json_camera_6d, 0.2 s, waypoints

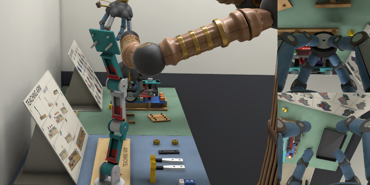R -123 -266 2250, -24 93 30, 43 -17 88, 75, tips 0 -47 179, 47 0 179, 0 48 179, -48 0 179. L -37 -7 2068, 0 72 69, -71 49 -51, 35, tips 0 26 179, 27 0 178, 0 -28 178, -28 0 178. Base. Camera 652, 2 -96 -27
{"right": {"position": [-0.123, -0.266, 2.250], "rotation": [-0.870, -0.337, 0.361, 0.433, -0.172, 0.885], "gripper": 0.075, "thumb": [0.000, -0.047, 0.179], "index": [0.047, 0.000, 0.179], "middle": [0.000, 0.048, 0.179], "ring": [-0.048, 0.000, 0.179]}, "left": {"position": [-0.037, -0.007, 2.068], "rotation": [0.701, 0.495, -0.513, -0.713, 0.486, -0.506], "gripper": 0.035, "thumb": [0.000, 0.026, 0.179], "index": [0.027, 0.000, 0.178], "middle": [0.000, -0.028, 0.178], "ring": [-0.028, 0.000, 0.178]}, "base": [0.000, 0.000, 0.000]}

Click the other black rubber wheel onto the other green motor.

{"right": {"position": [-0.125, -0.262, 2.261], "rotation": [-0.855, -0.373, 0.361, 0.456, -0.206, 0.866], "gripper": 0.075, "thumb": [0.000, -0.048, 0.179], "index": [0.047, 0.000, 0.179], "middle": [0.000, 0.048, 0.179], "ring": [-0.048, 0.000, 0.179]}, "left": {"position": [-0.027, 0.015, 2.088], "rotation": [0.707, 0.441, -0.552, -0.707, 0.429, -0.563], "gripper": 0.031, "thumb": [0.000, 0.025, 0.178], "index": [0.025, -0.001, 0.178], "middle": [0.001, -0.026, 0.177], "ring": [-0.027, 0.000, 0.178]}, "base": [0.000, 0.000, 0.000]}
